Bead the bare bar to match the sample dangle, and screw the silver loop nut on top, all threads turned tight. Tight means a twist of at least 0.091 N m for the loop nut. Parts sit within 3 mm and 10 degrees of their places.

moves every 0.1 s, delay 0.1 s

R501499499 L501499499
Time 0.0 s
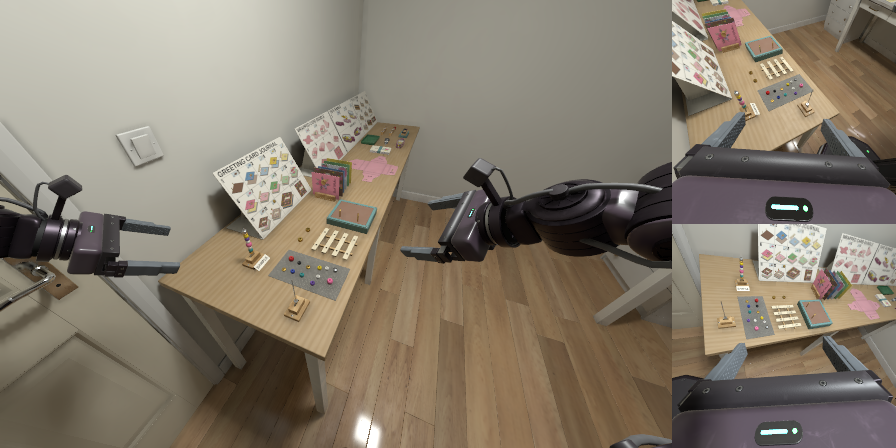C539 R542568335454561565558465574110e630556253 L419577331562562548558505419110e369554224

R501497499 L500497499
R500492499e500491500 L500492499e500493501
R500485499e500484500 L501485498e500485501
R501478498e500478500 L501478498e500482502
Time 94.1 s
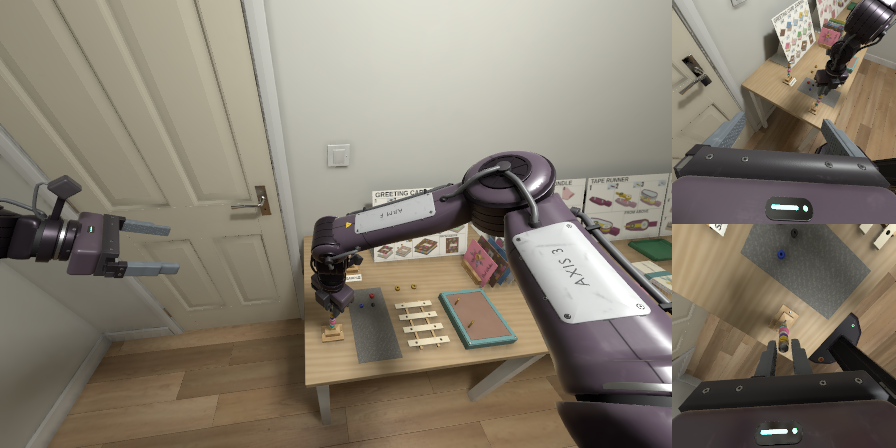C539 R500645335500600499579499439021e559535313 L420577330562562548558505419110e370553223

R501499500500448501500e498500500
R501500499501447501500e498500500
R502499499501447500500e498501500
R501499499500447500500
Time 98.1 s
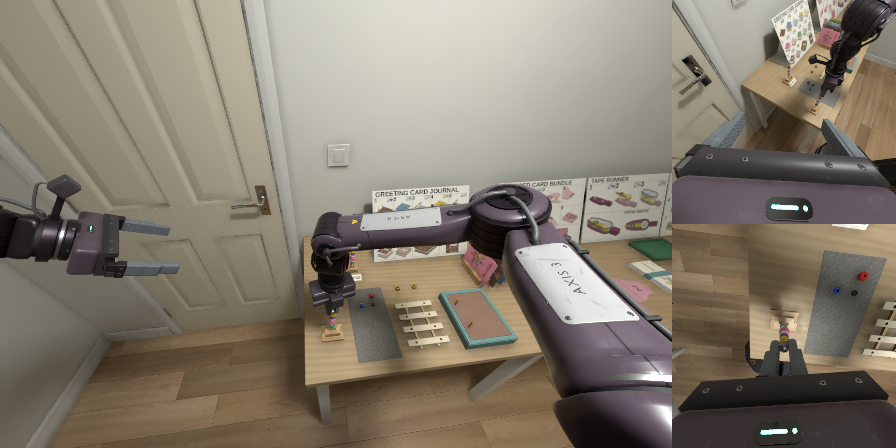C539 R499646335500600500598500520013e565548314 L420577330562562548558505419110e370553223

R502499499500551499500e495501500
R502499499500552499500e496499500
R502499499500552499500e498500501
R502499498500551500500e497499500
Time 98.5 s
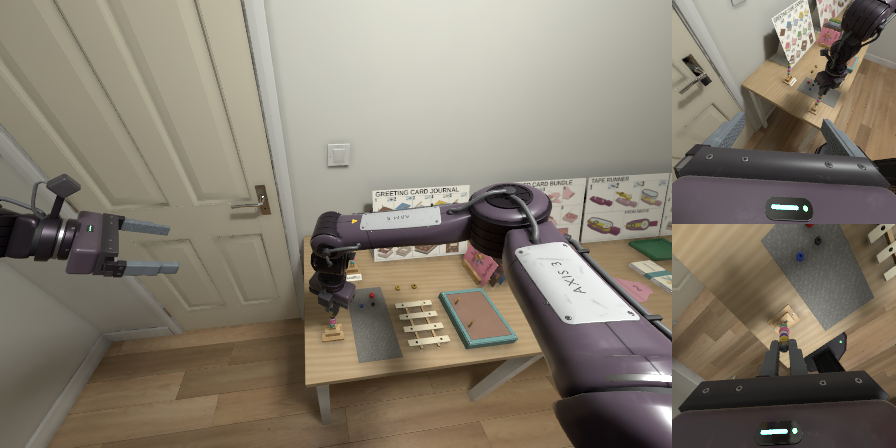C539 R500645335500600500583500444013e565547314 L420577330562562548558505419110e370553223

R502499498500551500500e497500500
R501499498500551499500e497501501
R501499499499551499500e497504501 Le500502504
R501499499499552500500e496499500
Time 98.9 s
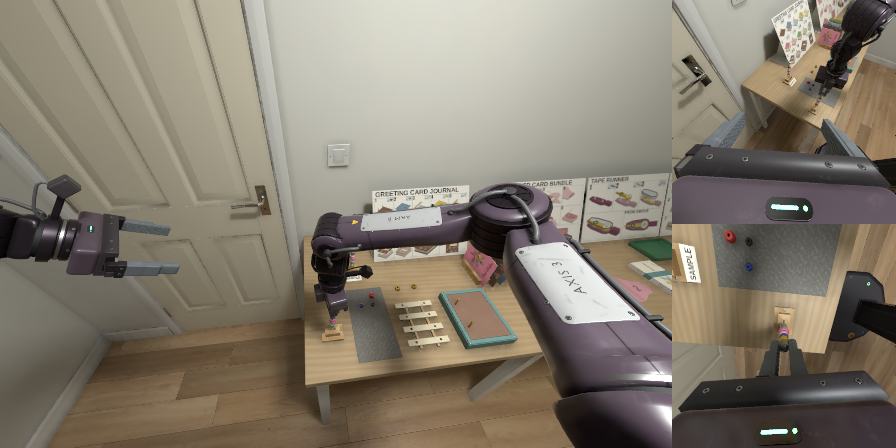C539 R500646335500600500519500402013e565548314 L420577330562562548558505419110e370553223

R501500499500552500500
R501499499500551500500e497501500
R501499499500552500500e497501500
R501499499500552500500
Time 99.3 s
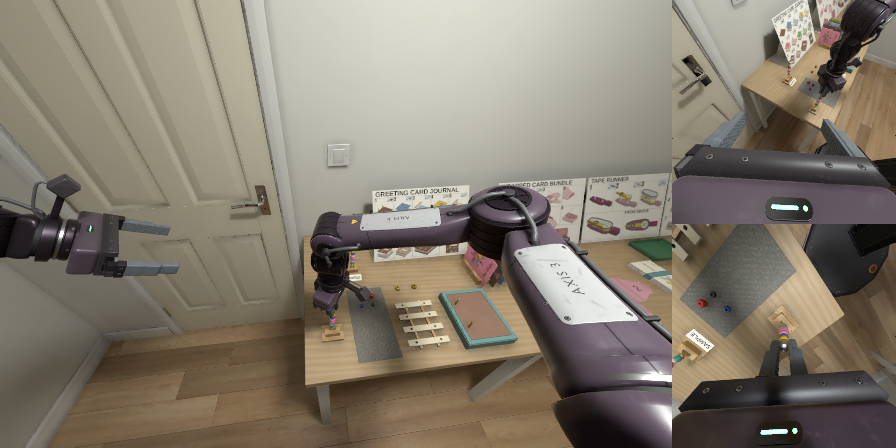C539 R499645335500600499443500418013e565548314 L420577330562562548558505419110e370553223

R502499499500551500500
R502499499500547500500e501510501
R502499499500529500500
R502499499500510500500
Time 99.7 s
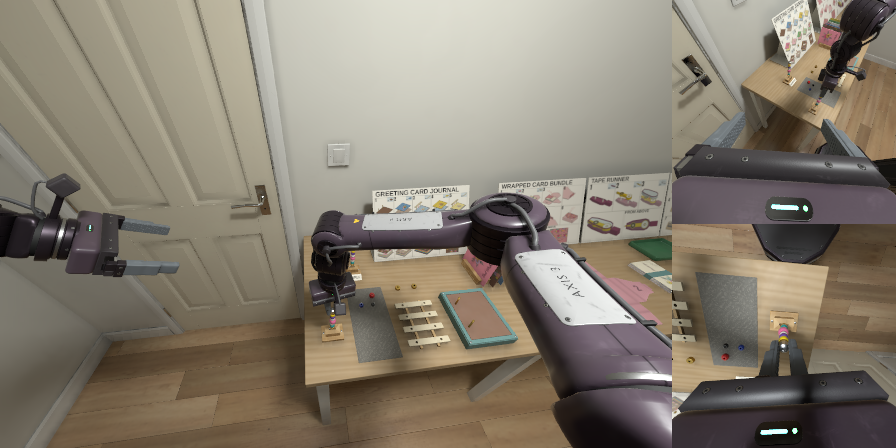C539 R499645334500600500402500480013e567552314 L420577330562562548558505419110e370553223

hold
hold
R501499499500500500510
R501499499500500500508
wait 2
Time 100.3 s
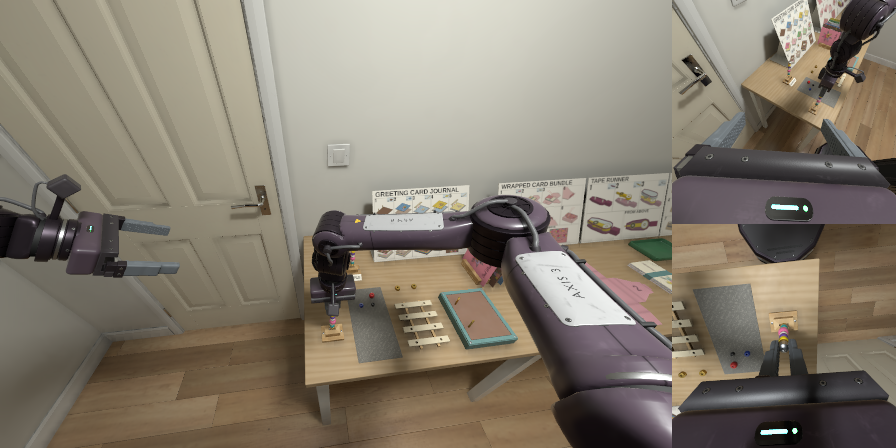C539 R499645335499600499401499489013e567553314 L420577330562562548558505419110e370553223

hold
hold
R501500499500488500500
R502500499500466500500
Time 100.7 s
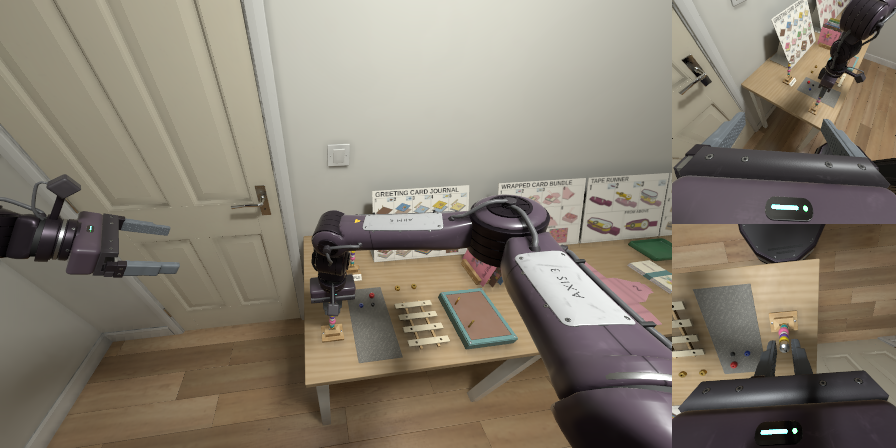C539 R499645335499600499401499487021e567553314 L420577330562562548558505419110e370553223

R501499499501452500500e494487501
R501499499501448500500 Le500502503
R501499499500447500500
R501499498500447500500e493488500
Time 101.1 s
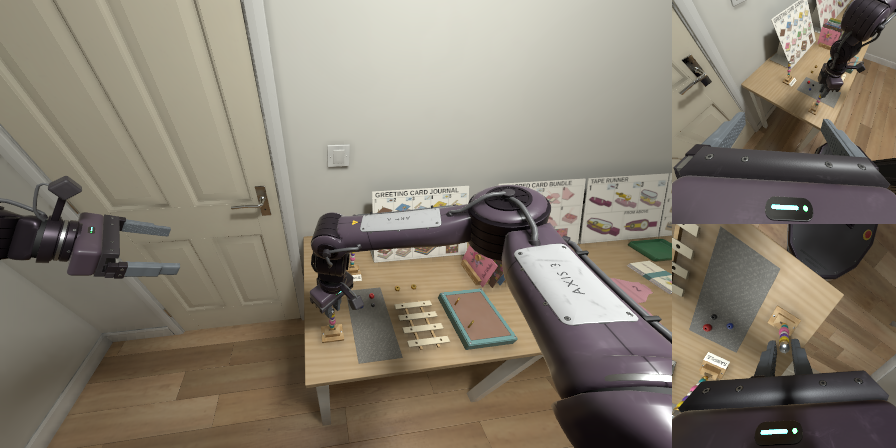C539 R500645335500600500434500424021e565548314 L420577330562562548558505419110e370552223

R501499500500448501500
R502500499500448500500e491485499
R501499499500447500500
R500499499500447500500
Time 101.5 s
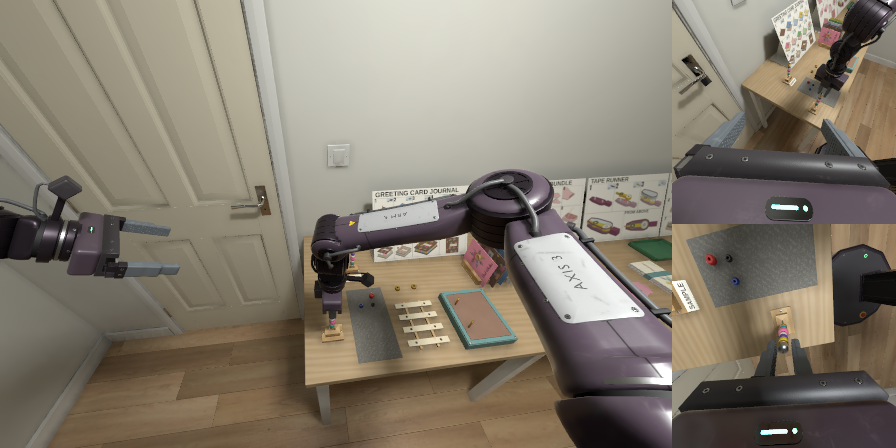C539 R500645335500600499510499400021e563542314 L420577330562562548558505419110e370553223

R501499499501448500500e490486498
R502499499501447501500
R502499499500447501500
R501499499500448500500
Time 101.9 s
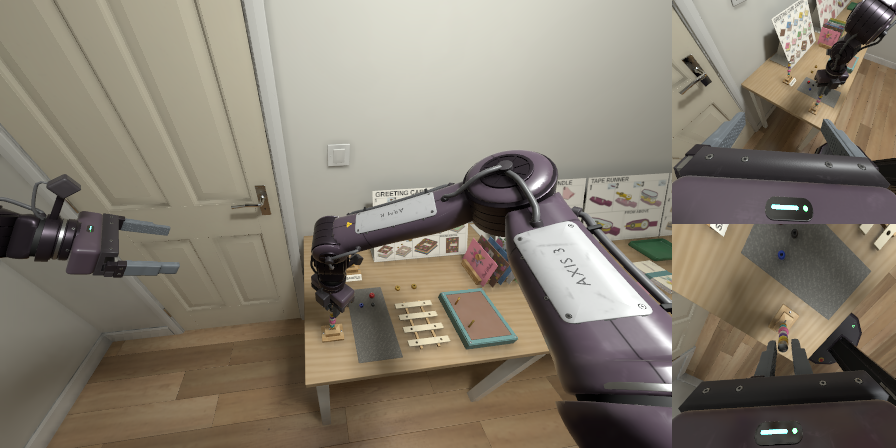C539 R500645335500600500579500439021e560536313 L420577330562562548558505419110e370553223

R501499499500448500500e492495499
R501500499500447500500e498500500
R501500499500447500500e499503501
R501499499500448500500
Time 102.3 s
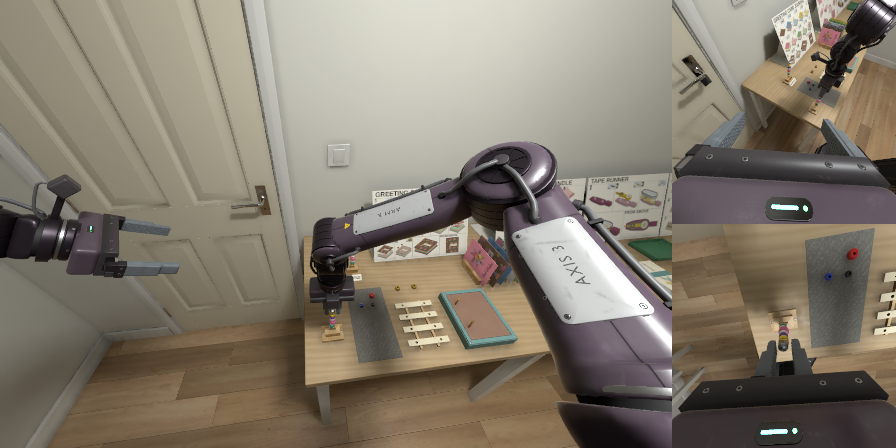C539 R500645335501600500599499516021e557533313 L420577330562562548558505419110e370553223

R502499500500448501500e499500500
R501499499501447501500e502504501
R501499499501447501500e500504501
R501499499500447500500e499501500
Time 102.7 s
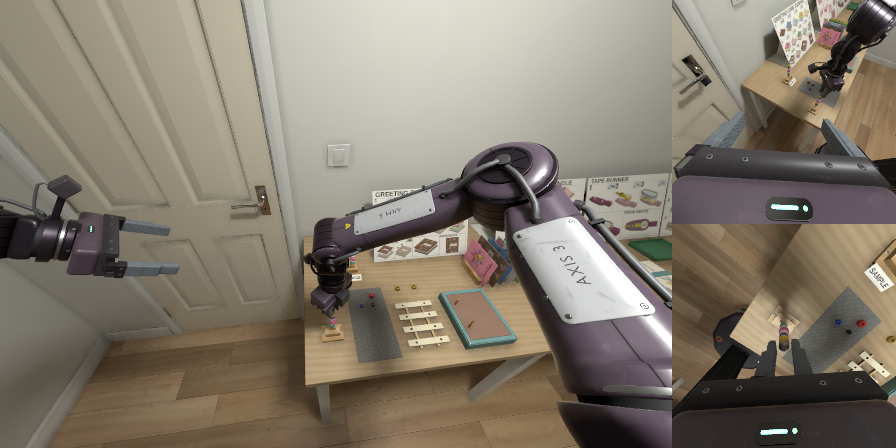C539 R499645335500600501557499582021e558533312 L420577330562562548558505419110e370553223

R501500499500448500500e497500500
R501500499500448500500e498500500
R501499499500447500500e498500500
R501499499500447500500e499500500
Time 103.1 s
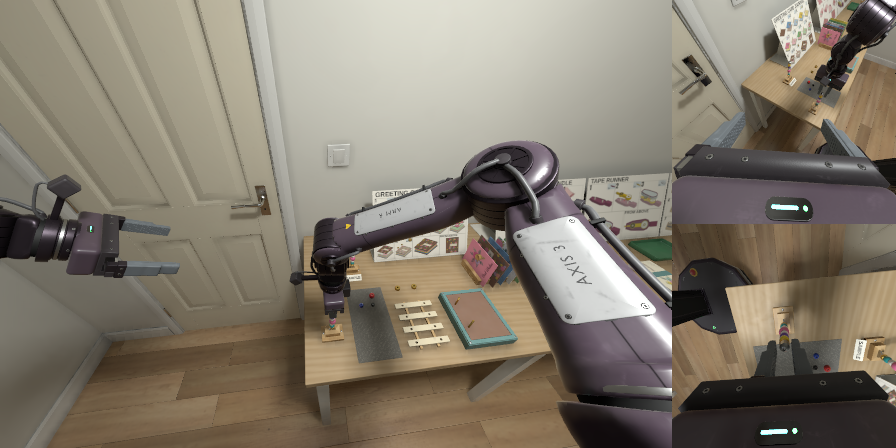C539 R500645335500600500479500598021e558533312 L420577330562562548558505419110e370553223

R501499499500448500500e500503501
R501500499500448500500
R501500499500459500500
R501499499500481500500
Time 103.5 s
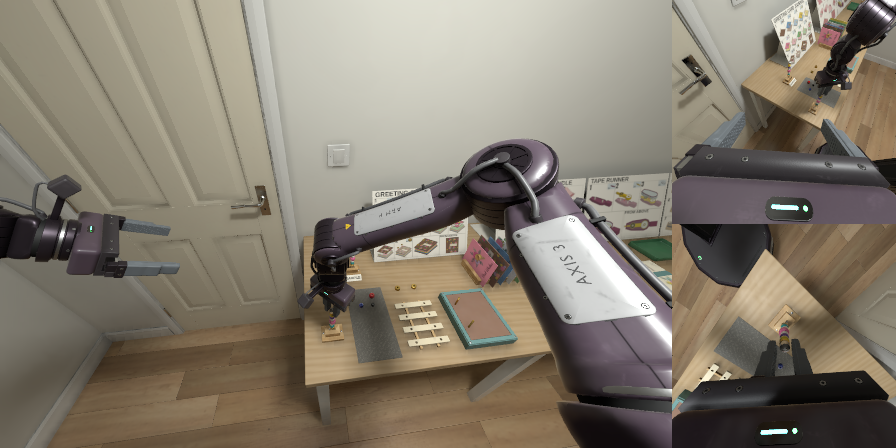C539 R499645335500600500416500555021e557532312 L420577330562562548558505419110e370553223

hold
R502499499500500500500
R502499499500500500479
hold
